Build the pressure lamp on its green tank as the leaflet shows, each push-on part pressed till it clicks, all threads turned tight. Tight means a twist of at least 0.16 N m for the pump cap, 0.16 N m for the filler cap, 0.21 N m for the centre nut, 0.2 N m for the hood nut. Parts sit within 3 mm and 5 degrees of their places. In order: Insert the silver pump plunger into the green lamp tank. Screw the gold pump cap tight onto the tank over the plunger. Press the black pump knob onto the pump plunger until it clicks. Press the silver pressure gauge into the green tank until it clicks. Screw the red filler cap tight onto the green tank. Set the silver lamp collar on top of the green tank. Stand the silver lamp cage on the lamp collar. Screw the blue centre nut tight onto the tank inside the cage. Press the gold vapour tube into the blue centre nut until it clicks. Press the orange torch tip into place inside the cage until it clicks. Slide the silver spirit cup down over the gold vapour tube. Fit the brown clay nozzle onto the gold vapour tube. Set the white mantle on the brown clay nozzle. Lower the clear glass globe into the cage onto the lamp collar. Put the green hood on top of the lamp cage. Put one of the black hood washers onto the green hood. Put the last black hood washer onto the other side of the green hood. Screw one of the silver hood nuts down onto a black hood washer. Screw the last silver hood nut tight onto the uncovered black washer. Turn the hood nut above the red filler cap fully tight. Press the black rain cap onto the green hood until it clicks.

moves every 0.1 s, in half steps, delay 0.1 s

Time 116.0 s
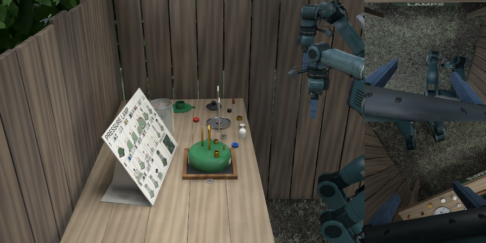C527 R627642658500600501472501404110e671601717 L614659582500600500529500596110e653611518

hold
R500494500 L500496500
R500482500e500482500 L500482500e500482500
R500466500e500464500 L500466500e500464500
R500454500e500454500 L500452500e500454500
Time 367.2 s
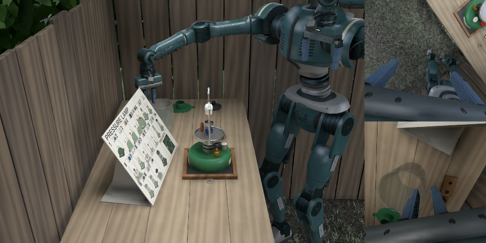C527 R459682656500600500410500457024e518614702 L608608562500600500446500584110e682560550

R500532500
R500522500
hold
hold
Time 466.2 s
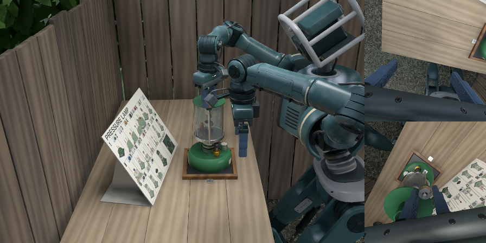C527 R518645570499600501438500422029e543601640 L535637488500600500506500600110e588589435

R500500500498388499500
R500500500501388498500e490520497
R500500500501388498500
R500500500501388498500
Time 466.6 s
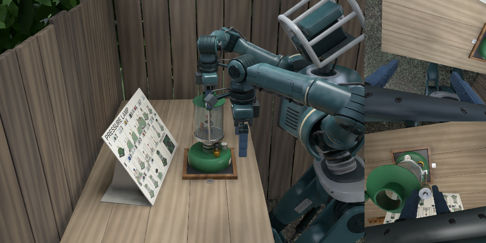C527 R518645570499600501516501401029e541606640 L535637488500600500506500600110e588589435

R500500500500404500492
R500500500500480500500e503492500
R501500498500564500500e519458505
R500500500502606501500
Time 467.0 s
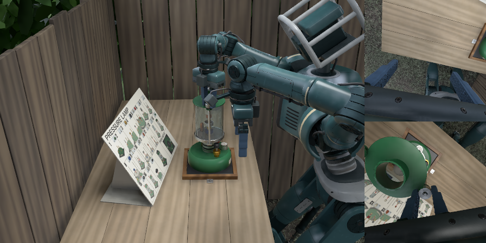C527 R518645570500600501560501420025e541606640 L535637488500600500506500600110e588589435

R500500500500612503500e517466501
R500500500499612502500
R500500500499612502500
R500500500500612500500e514474498
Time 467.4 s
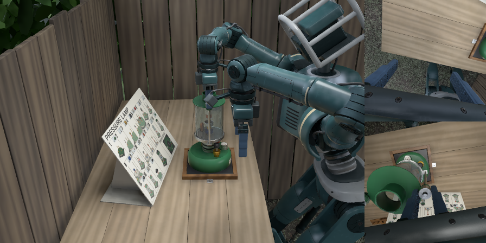C527 R518645570499600501492501400025e544601640 L535637488500600500506500600110e588589435

R500500500500610500500
R501500498499612502500
R500500497499612502500e516472495
R500500497499612502500
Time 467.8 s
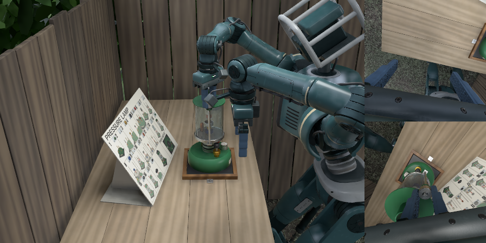C527 R518646570499600501421500439025e546596640 L535637488500600500506500600110e588589435

R500498497500612500500
R498498499500612500500
R498498499500612503500
R498498499500612503500
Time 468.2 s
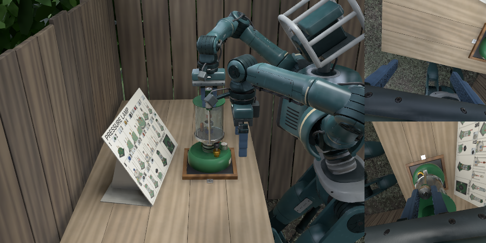C527 R518646570500600501402500518025e550591638 L535637489500600500506500600110e588589435

R498498499499610502500
R497498498499612502500
R497498498500612503500e525466481
R497498498500612503500
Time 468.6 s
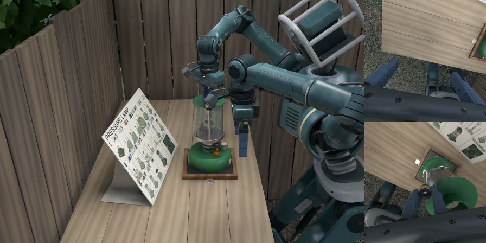C527 R519646570500600501446499584025e553585636 L535637488500600500506500600110e588589435

R497498498499612502500
R497498498499612502500e528466476
R497498498499612502500
R497498498500610503500
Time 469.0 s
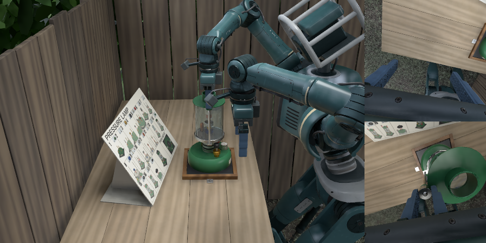C527 R519646570500600501527499596025e559578632 L535637489500600500506500600110e588589435

R498498499499604502500e515482484
R498498499499566502500
R498498499500524500500
hold
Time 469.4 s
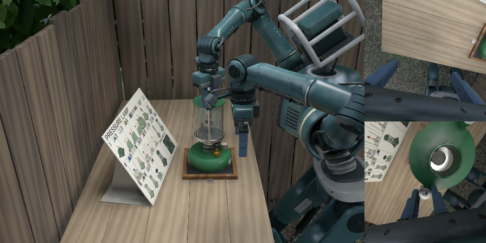C527 R519646570499600501582500557025e563574629 L535637488500600500506500600110e588589435

hold
R498498499500452500510
R498498499500406500504
R499500502500388500500
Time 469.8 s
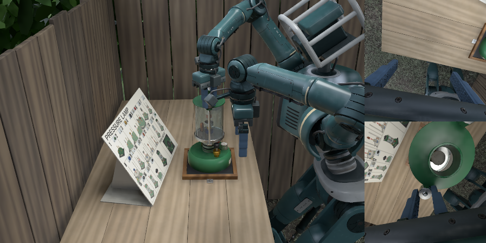C527 R518646570499600501575500566027e562575629 L535637488500600500506500600110e588589435

R499502502500388500500
R500502500501390498500
R500500500501388498500
R500500500500388500500e480528513
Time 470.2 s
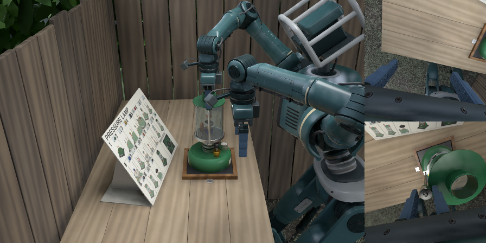C527 R518646570499600501502499600029e555583635 L535637488500600500506500600110e588589435

R502500501500390500500
R502500501500390500500
R500502500501388498500
R500502500501388498500e482526507
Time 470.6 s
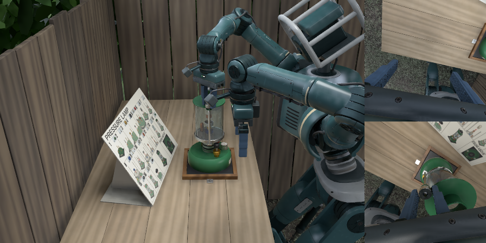C527 R518646570499600501428499569029e551589638 L535637488500600500506500600110e588589435

R500500500500388500500
R500500500500388500500
R500500500501390498500
R500500500501388498500e486524502
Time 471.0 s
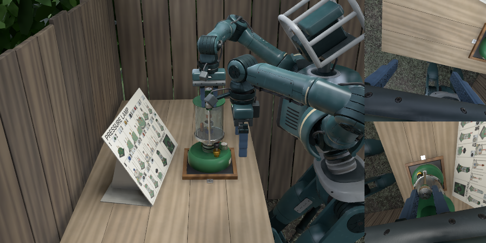C527 R518646570499600501402499482029e546597640 L535637488500600500506500600110e588589435

R500500500500388500500
R500500500500388500500
R500502500501390498500e487522500
R500502500501388498500
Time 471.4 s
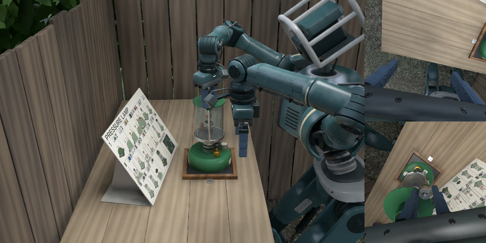C527 R518646570499600501446500416029e543602640 L535637488500600500506500600110e588589435

R500500500501388498500
R500500500501388498500e488522499
R500500500501388498500
R501500498501390498500
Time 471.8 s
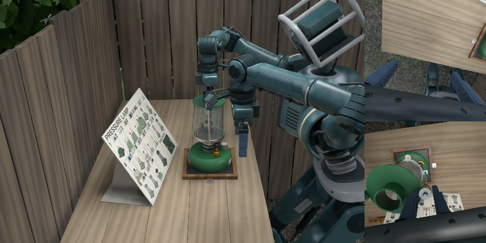C527 R518646570499600501517501401029e541606640 L535637488500600500506500600110e588589435

R500500500498404499488
R500500500498480499500e502500501
R500500500500562500500
R500500500502604501500
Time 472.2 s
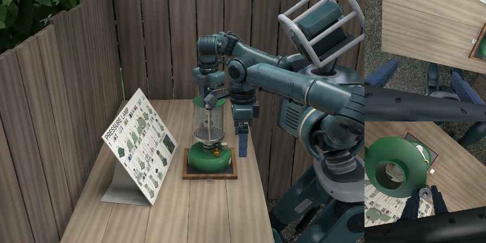C527 R518646570499600500566501425025e540610640 L535638488500600500506500600110e588589435

R500500500502612501500
R500500500502612501500e513472500
R500500500502612501500
R500500500502612501500
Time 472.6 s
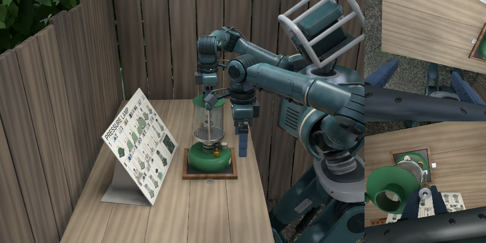C527 R518646570500600501492501400025e542605640 L535637488500600500506500600110e588589435

R500500500500612500500
R500500500499612502500e516472499
R500500500500612503500
R500500497500612503500
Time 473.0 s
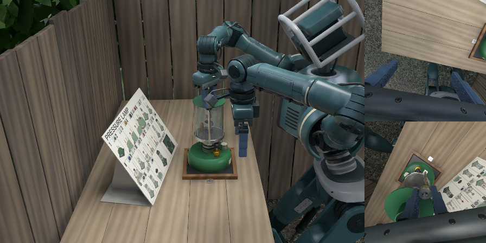C527 R518646570500600501421500439025e545600640 L535637488500600500506500600110e588589435

R500500497499612502500e516472495
R500500497499610502500
R498500499499612502500
R498500499499612502500e519470492
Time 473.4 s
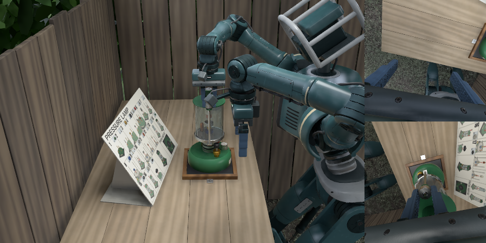C527 R518646570500600501402500517025e548594639 L535637489500600500506500600110e588589435

R498500499500612503500
R498500499500610503500
R498500499500612503500
R498500499502614501500e523466483
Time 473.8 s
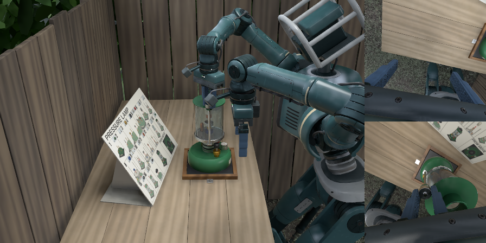C527 R519646570500600501455499589025e553586637 L535637488500600500506500600110e588589435

R498500499500608500500
R498500499499582502500
R500500500500478500500
hold
